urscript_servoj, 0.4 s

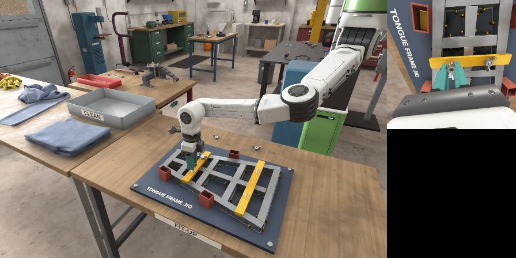R joints 15 69 95 74 109 80 -9, 748 -448 88, 0 0 -100, -99 -14 0, 18. Torso joints 538. Base. Camera 1355 -92 658, -75 -43 -50, -49 87 -1
servoj([0.2589, 1.2069, 1.6614, 1.2848, 1.8997, 1.3881, -0.1644])
rq_move(206)
set_torso([0.538])
set_base([0.000, 0.000, 0.0000])

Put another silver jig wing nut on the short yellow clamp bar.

servoj([0.2682, 1.1945, 1.6692, 1.2598, 1.9053, 1.3702, -0.1503])
rq_move(255)
set_base([0.000, 0.000, -0.0001])
